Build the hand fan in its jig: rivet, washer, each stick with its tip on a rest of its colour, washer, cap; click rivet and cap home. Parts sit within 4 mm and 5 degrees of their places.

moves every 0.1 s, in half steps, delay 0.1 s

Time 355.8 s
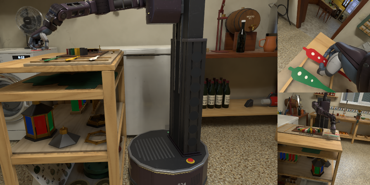C516 R384511489500598482400500499013t514521591i514555592m506537558r491534552l482534547e448456551

R523460551502522500500e474484574
R535464582502534502500e470480596
R544476604502546500500e476470602
R551488617500552500500e479450593
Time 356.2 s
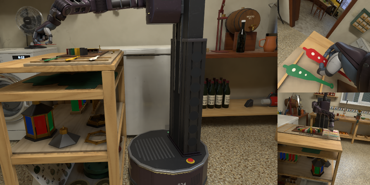C516 R389506500497598483401499515013t514521591i514555592m506537558r491534552l482534547e442452567

R555496621502554498500e487432581
R555500625502556498500
R556498627502556498500
R556504627502556498500e510402541
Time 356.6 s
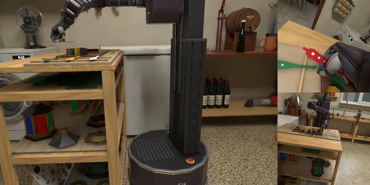C516 R398504523491598485413500549013t514521591i514555592m506537558r491534552l482534547e441441583

R556500627504556498500e517390525
R553498625504556496500e521406523
R551498619504554496500e521426523
R542504600502546498500e517448519
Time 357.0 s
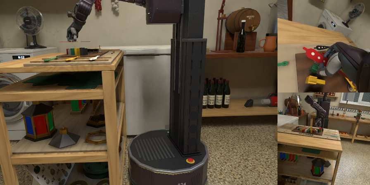C516 R408505547487599489435500576013t514521591i514555592m506537558r491534552l482534547e444423588

R533510576502536498500e509476518
R521514545502522498500
R511516521502512498500
hold
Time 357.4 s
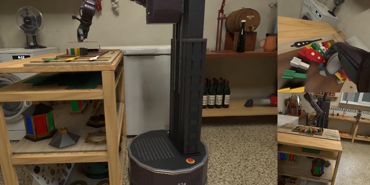C516 R413507561486599493453500588013t514521591i514555592m506537558r491534552l482534547e445420591

hold
hold
hold
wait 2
R504506500
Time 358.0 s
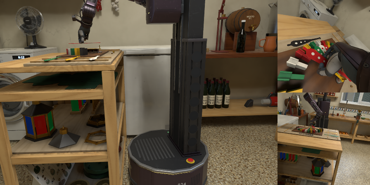C516 R413508561487599493454500589013t514521591i514555592m506537558r491534552l482534547e445421591

R504514500500498502500
R504516500
R502514500
R502514500
